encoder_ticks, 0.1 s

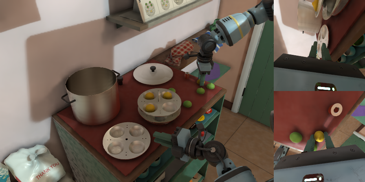R joints 89 89 -103 109 79 -60 8, 324 -505 23, 0 1 -100, 26 -96 -1, 31. L joints 17 3 -52 104 -61 -44 -29, 436 -48 62, 95 -23 -19, -18 5 -98, 16. Torso joints 468. Base. Camera 305 495 699, 28 -75 -60, -95 -32 -4
3065,3062,877,3291,2942,1365,2137,31,2236,2077,1457,3231,1349,1551,1723,16,468,0,0,2048

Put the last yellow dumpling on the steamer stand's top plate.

3078,3071,897,3313,2947,1333,2145,30,2236,2078,1457,3231,1349,1551,1723,16,468,0,0,2048
